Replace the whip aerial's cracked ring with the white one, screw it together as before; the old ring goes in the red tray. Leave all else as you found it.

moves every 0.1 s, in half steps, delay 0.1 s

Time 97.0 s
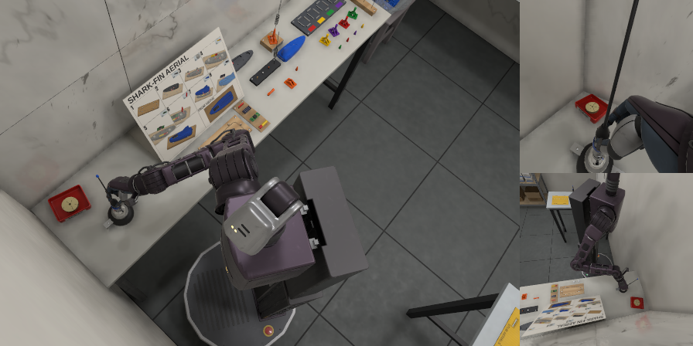C566 R429811351467587462425501567008t512526604i513555605m506538553r491536547l482536543e522777383

R502496495500534500500
R501496497502526499500
R501496497503514501500
R501496497501506502500
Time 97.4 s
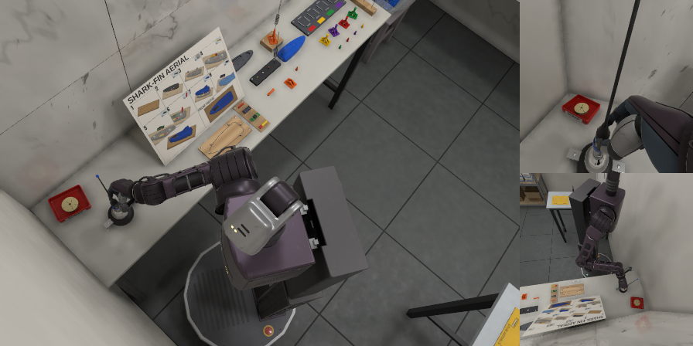C566 R429811351461587470439500579008t511526604i513555605m506538553r491536547l482536543e522783375

Rt505514496
hold
hold
R500500500500498500500t503508498i501493498
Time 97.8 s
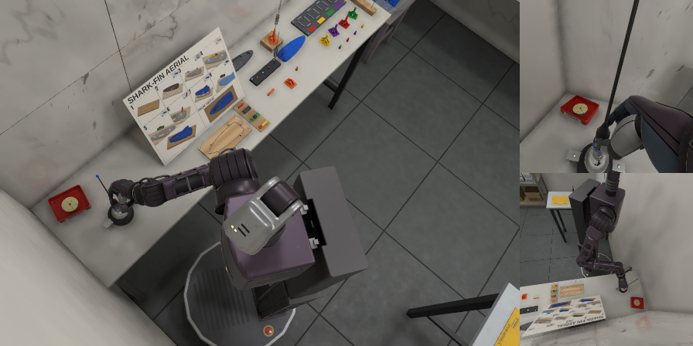C566 R429811351460587470440500580008t512526604i513555605m506538553r491536547l482536543e523783374

R501504502t500501500i500499500
R501504502500496500500t500498500i500502500
R497504499t499496500i500504500
R486504486501496497500i500504500
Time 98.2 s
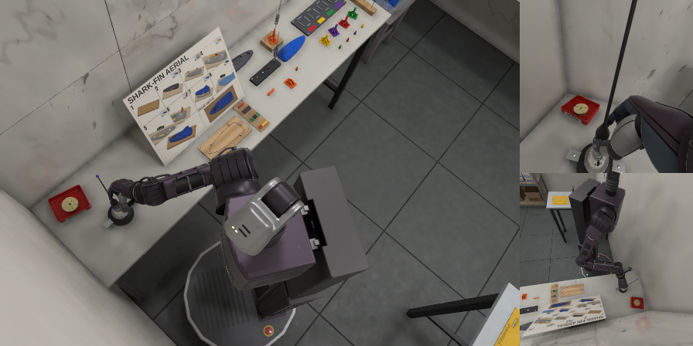C566 R429812351460586469438500579012t512523604i513557605m506538553r491536547l482536543e523782375

R474502474502496499500
R482500473500496500500t500498500i500501500m500499502r500500501l500500501
R501500478500496500500t501498500m500499505r500499503l500498502
R517502480l500499502
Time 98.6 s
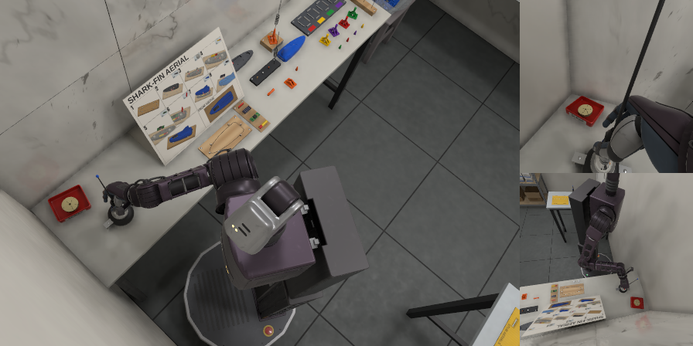C566 R427811349461587468436500577016t512520604i513559605m505538554r491535548l481535544e519783374

R524504485499496498500m500498505r500500502l500500502
R522506500499496498500m500498504r500500502l501500501
R515504515500496500500l501499502e517482530
R523504519500496500500m500500501l500500501
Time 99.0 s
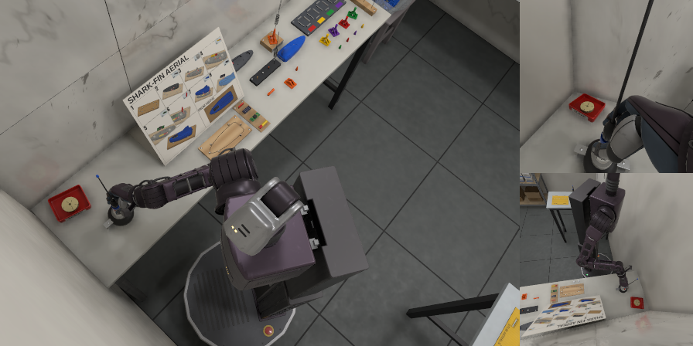C566 R430812348463587467434500575017t512520604i513562606m506536560r492535551l482534546e523782376

R528500514500496500500i499497499m500500499r500499501l500500501
R524500516500496500500i499495499
R511500521500496500500i500492499m500500498
R494500526i500493499
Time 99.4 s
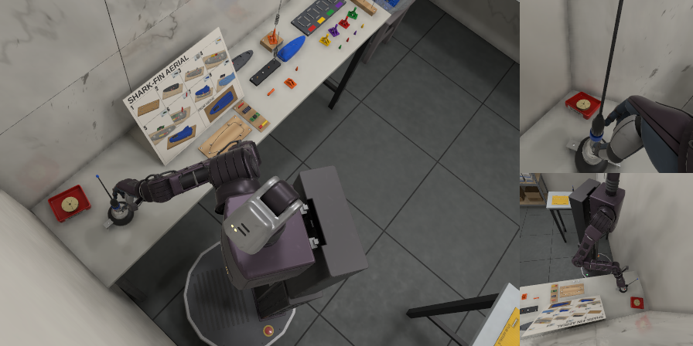C566 R434812352463586466432500573016t512519604i513559605m506536559r492534552l482534547e527778381

R479500526502496499500i500499500m500500501r500500501l500500501
R469500519502496499500i500502500r500500502
R469500504500496500500l500500501
R478498488500496500500m500500502r500500502l500500501
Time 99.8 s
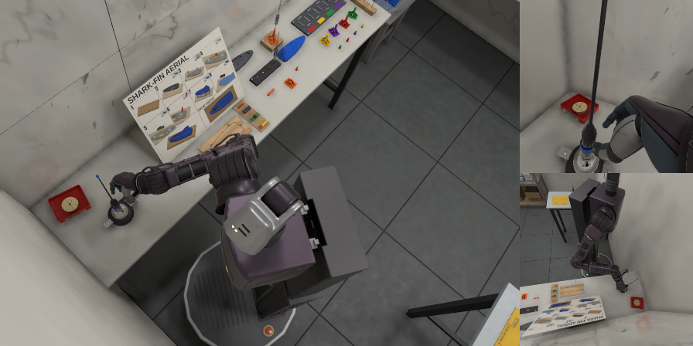C566 R429812357464587465430500572016t512519604i513559605m506536560r492534553l481534548e523777384

R485498474500496500500
R480500474500496500500t504501500m500500502
R471502477t507501501r500500501
R475502476500498500500t509504500l501499501e475506493
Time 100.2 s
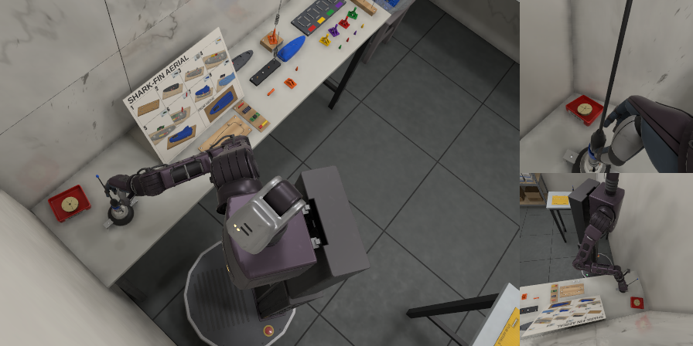C566 R426812353466587464428500569023t508513604i513560605m506536562r492534555l481534548e519778382

R488500472500496500500t509508500
R509500470t504506499
R525498472501496502500t499501500
R533500475t497499500
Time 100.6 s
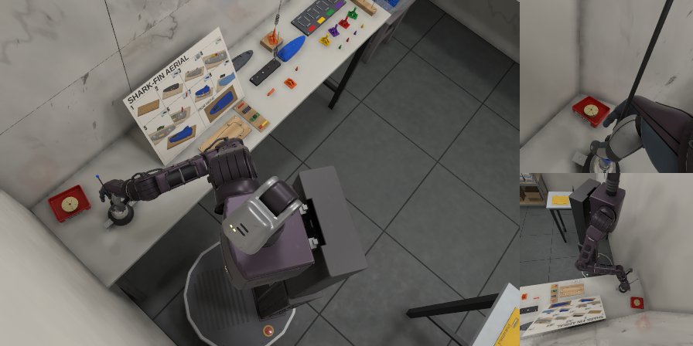C566 R425811349466587464427500568017t516520604i513560605m505539564r492534555l482533549e518779381

R538504482500496500500m500497498
R534506494499496498500m500495496
R528506504m500494496
R520502516500498500500i500497500m500498499
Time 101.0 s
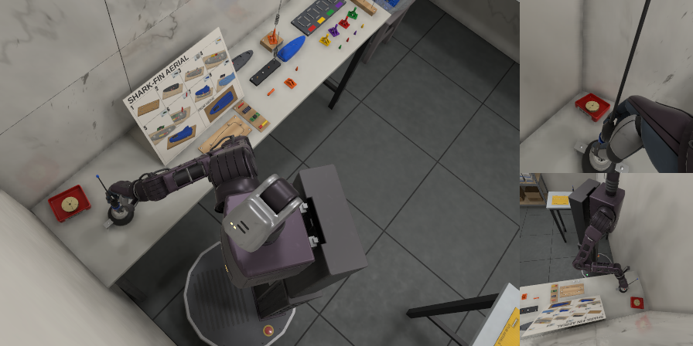C566 R431812348467587462424500566019t513519604i513565606m505536562r492534555l482533549e522778383

R526504520500496500500i499494500
R521502524i499492499
R511500526500498500500i500490499
R489498526500496500500i501493499e488480529
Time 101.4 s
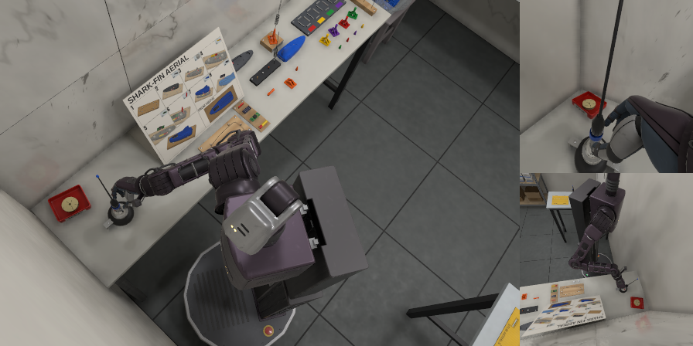C566 R434812353468586461423500564016t513519604i512559605m505536562r492534555l482533549e526774387

R474500522i500499500l500500501e477482527
R466500512500496500500i500502500
R470500500500496500500
R480500484
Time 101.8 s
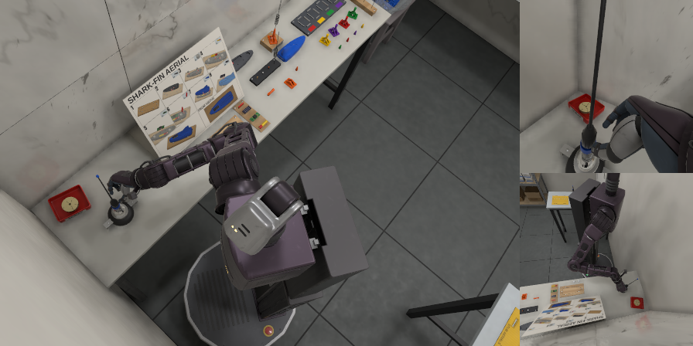C566 R428812357469586460421500562017t512518604i513559605m505536562r492534555l482533550e521772391

R488500472500496500500
R481500471500496500500t503502500
R474502474500496500500t506503500
R478502474
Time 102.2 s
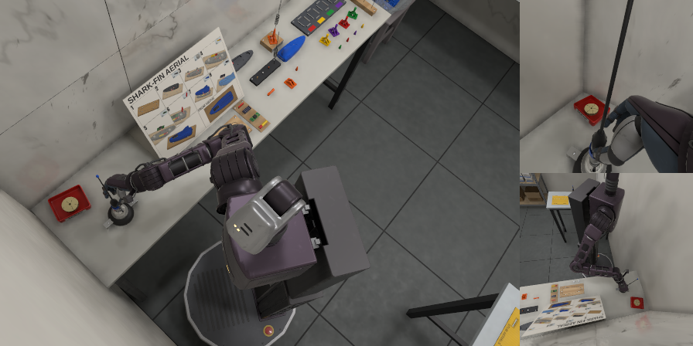C566 R426812352471587459420500559022t509513605i513559605m505536562r492534555l482533550e517774389

R493502473500498500500t506508500
R513500473500496500500t503507500
R527498476t500501500
R537500480500496500500t498499500
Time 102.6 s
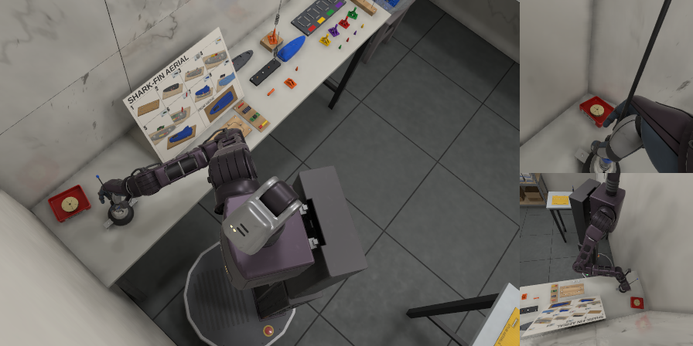C566 R426812349471586459418500558016t515521604i513560605m505539565r492534555l482533550e517775387

R540504487500496500500m500498498
R535506501500496500500
R527504508500496500500t499499500m500494496
R520502516502498499500m500497498e513476525
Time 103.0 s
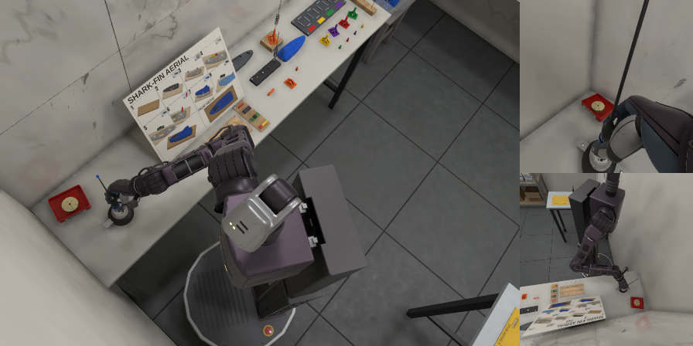C566 R431812349472586458416500555019t513519604i513565606m505538563r492534555l482533550e521773389

R522504521499498498500i499494500e518474527
R517502525499496498500i500491499
R505500528500496500500i500489499
R487498525i500492499
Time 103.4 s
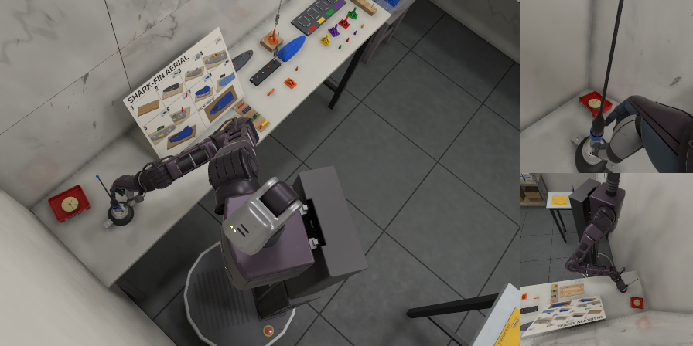C566 R434812354474587457415500553016t513519604i513559605m505536562r492534555l482533550e523768394

R472500521500498500500i500499500
R466500508500496500500i500502500
R468500496500496500500i500503500
R481500482500496500500
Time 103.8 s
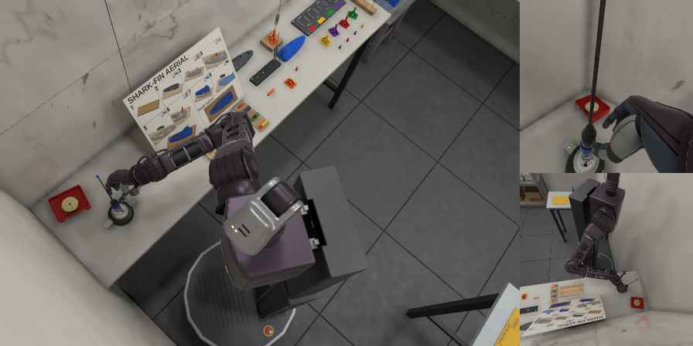C566 R428812357475587457414500551016t512518604i513558605m505536562r492534555l482533550e518767396

R492500471500496500500
R487500469500496500500t504502500
R478500473t506503500
R481502471500498500500t507505500
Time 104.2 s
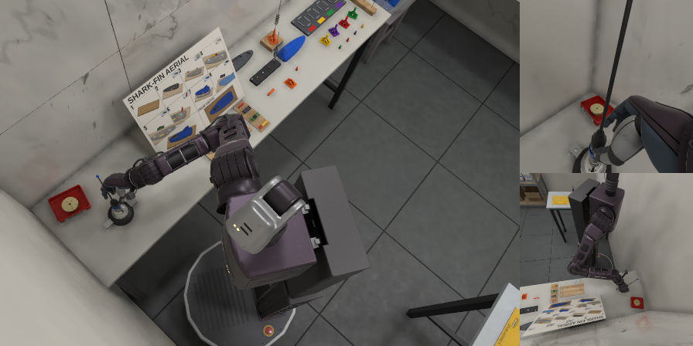C566 R426812352476587456413501549023t509513605i513559605m505536562r492534555l482533550e515769394

R494502470500496500500t507509500
R515500474t504508499
R530498479501496502500t500502500
R540500486500496500500t498499500e525492507
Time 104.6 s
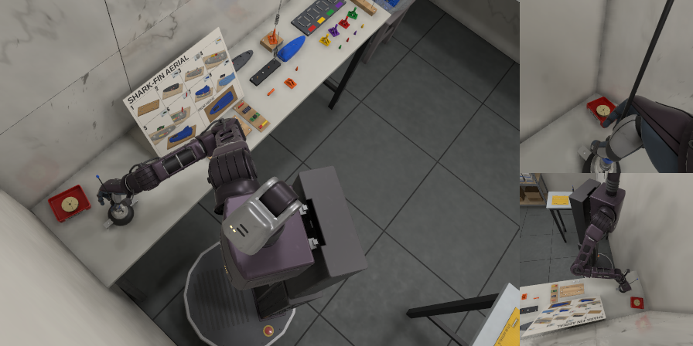C566 R426812348476587456412500547016t516521604i513560605m505540565r492534555l482533550e515770392

R543504493500496500500t497498500m500498499
R535506507499496498500t498498500m501495497
R528506514m501494496
R519504518500498500500i500499500m501495497
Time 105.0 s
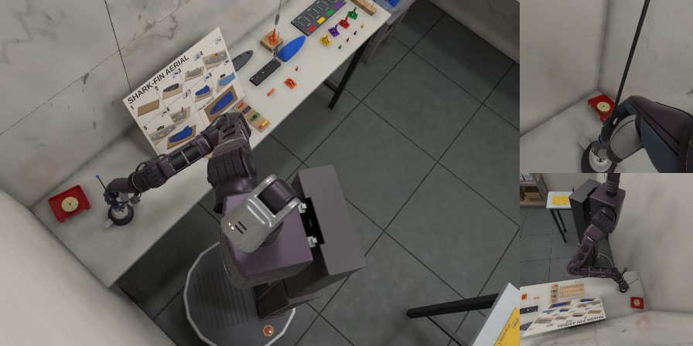C566 R431812349478586455410500543019t513519604i513564606m505538564r492534555l482533550e518767396

R520504522502498499500m500498498
R513502527500496500500i500492499m500500499
R503500527i500491499
R491500519500498500500i500493499
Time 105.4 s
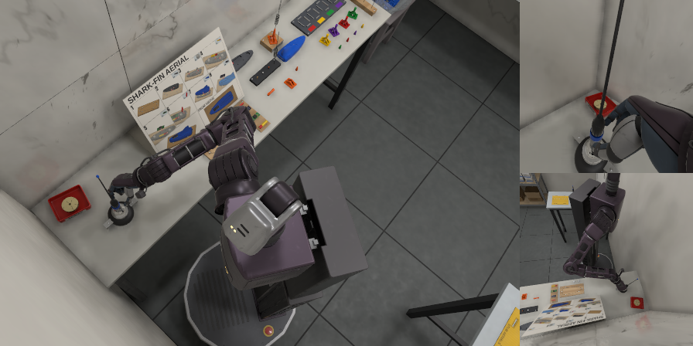C566 R433812355479586454409500541016t513519604i513559605m506536562r492534555l482533550e521762400

R483500507502496499500i500499500
R479500485i500502500
R481500469500496500500i500502501
R488500472
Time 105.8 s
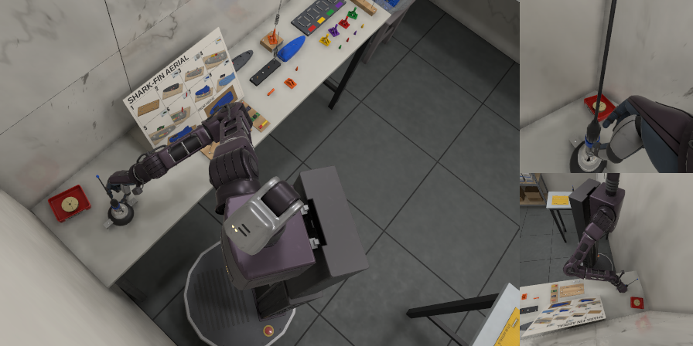C566 R430812353481587454408500539016t513519604i513559605m506537562r492534555l482533550e516763399

hold
hold
hold
hold
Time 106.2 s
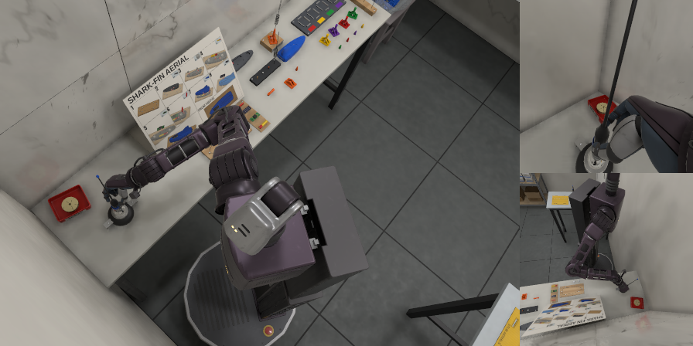C566 R429812352481587454408500539017t513519604i513560606m506537562r492534555l482533550e516763399

hold
R493500479500496500500
R487500464500492500500
R495500467500492500500
R510498476500490500500
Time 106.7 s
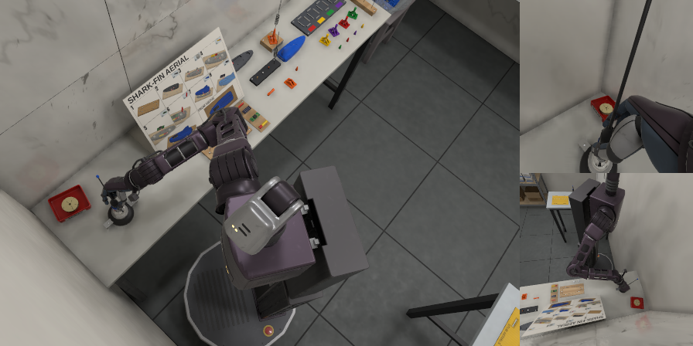C566 R428812349482587454407500536017t513519604i513560606m506537560r492534555l482533550e513765398

R521500483500490500500
R527500491500490500500
R518502506500490500500m499499501e504470524
R506502519502490499500m499498501e492462527
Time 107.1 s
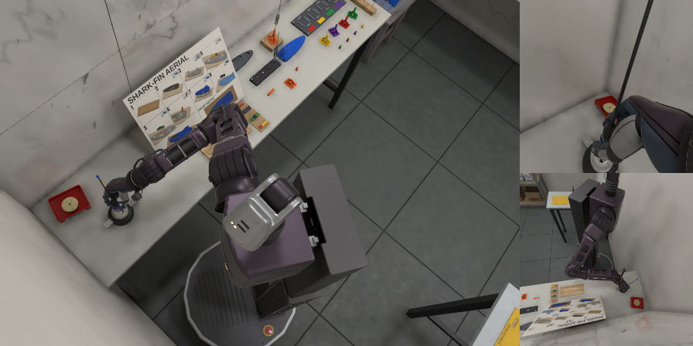C566 R431812348485586452405500530019t513519604i513563606m506537562r492534555l482533550e515761401

R507504527502492499500i500495499m499499501e494460526
R512502530500492500500
R508502529500492500500i499493498
R496500526500490500500i500491498
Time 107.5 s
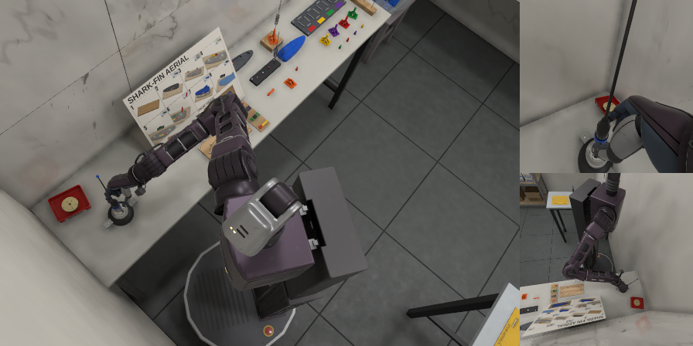C566 R432812353488586451403500524019t513519604i513564606m504536563r492534555l482533550e513753406

R477498518500490500500i500494499
R464498508500492500500i500500501
R464500496502492499500i500502501
R471500484502492499500
